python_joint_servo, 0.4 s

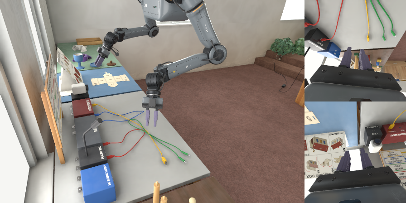R joints -30 26 1 125 -25 -55 40, 376 -281 238, 57 5 -82, -9 100 0, 33. L joints -36 14 -8 114 52 -56 29, 249 417 156, 27 48 -83, -89 46 -1, 26. Torso joints 652. Base. Camera 546 1112 699, -35 -80 -49, -92 39 2
right.servo_j([-0.517, 0.452, 0.010, 2.181, -0.429, -0.955, 0.698])
right.gripper.move(0.033)
left.servo_j([-0.629, 0.249, -0.139, 1.995, 0.910, -0.986, 0.505])
left.gripper.move(0.026)
torso.move(0.652)
base.move(0.000, 0.000, 0.000)

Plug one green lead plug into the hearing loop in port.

right.servo_j([-0.517, 0.453, 0.010, 2.179, -0.427, -0.954, 0.696])
left.servo_j([-0.526, 0.131, 0.022, 1.785, 1.109, -1.063, 0.652])
